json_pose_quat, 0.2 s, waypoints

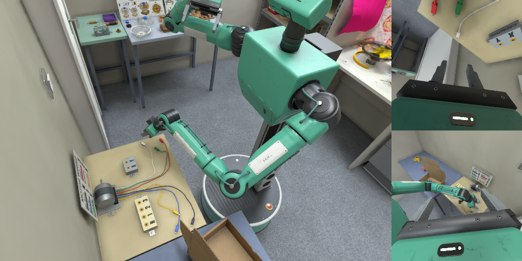R 332 -210 616, 60 64 -48, 77 -63 11, 110. L 590 -188 147, 37 -53 -76, 82 57 0, 46. Base. Camera 750 586 1034, -32 -58 -75, -90 43 5
{"right": {"position": [0.332, -0.210, 0.616], "rotation": [0.174, -0.765, -0.392, -0.481], "gripper": 0.110}, "left": {"position": [0.590, -0.188, 0.147], "rotation": [0.309, 0.433, 0.831, -0.160], "gripper": 0.046}, "base": [0.000, 0.000, 0.000]}

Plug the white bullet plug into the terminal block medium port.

{"right": {"position": [0.333, -0.209, 0.616], "rotation": [0.173, -0.765, -0.392, -0.481]}, "left": {"position": [0.595, -0.201, 0.107], "rotation": [0.311, 0.429, 0.833, -0.159], "gripper": 0.022}}
